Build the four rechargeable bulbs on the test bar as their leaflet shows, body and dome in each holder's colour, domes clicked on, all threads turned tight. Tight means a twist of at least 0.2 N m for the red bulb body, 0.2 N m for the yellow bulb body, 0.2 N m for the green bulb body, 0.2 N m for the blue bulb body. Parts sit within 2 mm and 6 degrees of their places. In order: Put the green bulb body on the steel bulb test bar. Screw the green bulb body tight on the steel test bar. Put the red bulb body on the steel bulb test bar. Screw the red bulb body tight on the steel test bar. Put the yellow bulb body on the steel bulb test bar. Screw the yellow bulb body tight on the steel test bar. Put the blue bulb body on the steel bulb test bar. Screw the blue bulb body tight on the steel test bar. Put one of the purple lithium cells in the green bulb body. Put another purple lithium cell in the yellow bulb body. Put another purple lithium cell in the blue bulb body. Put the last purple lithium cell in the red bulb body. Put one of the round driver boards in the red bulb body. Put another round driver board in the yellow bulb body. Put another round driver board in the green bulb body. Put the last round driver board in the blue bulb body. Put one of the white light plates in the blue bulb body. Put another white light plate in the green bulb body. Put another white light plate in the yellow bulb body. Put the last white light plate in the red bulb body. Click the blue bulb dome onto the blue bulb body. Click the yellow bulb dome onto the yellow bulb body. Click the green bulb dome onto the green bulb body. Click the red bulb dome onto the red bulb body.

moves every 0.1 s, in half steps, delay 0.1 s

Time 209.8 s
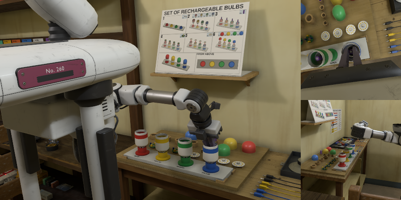C513 R548615518528588538580500440013e458565546

hold
hold
R499502502500500500504
hold
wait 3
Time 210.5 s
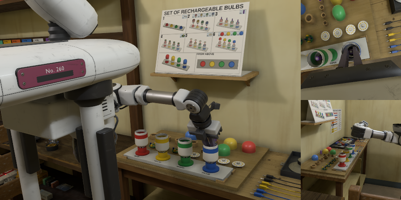C513 R548615518528588538580500440017e458566546

R500500500
hold
hold
R499480497
R497460497500500500509
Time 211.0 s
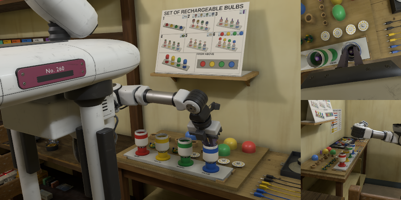C513 R548615518528588538580500440017e458566546

R498446504
R501442518
R508454547
R516472576
